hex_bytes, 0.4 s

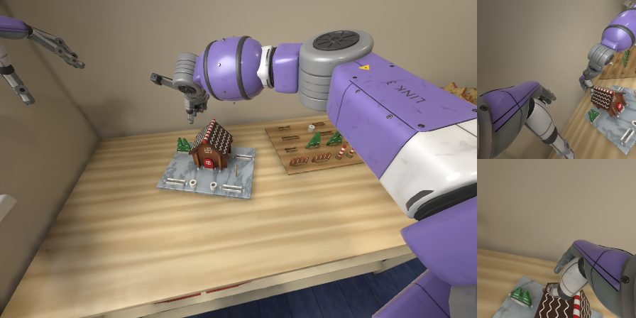R -159 331 536, -24 97 7, 13 -3 99, 14, tips 15 26 124, 15 67 125, 7 43 73, -10 40 66. L -376 138 364, 11 97 24, -40 26 -88, 96, tips 15 12 123, 21 -106 124, 4 -106 125, -13 -107 122. Base. Camera 512, 0 71 70, 100 0 0

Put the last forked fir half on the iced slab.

38D8FF6D98106C774BDA780080080080080080080180F80D800800800800800800800800800000800800800800800800800800800800800800800800800
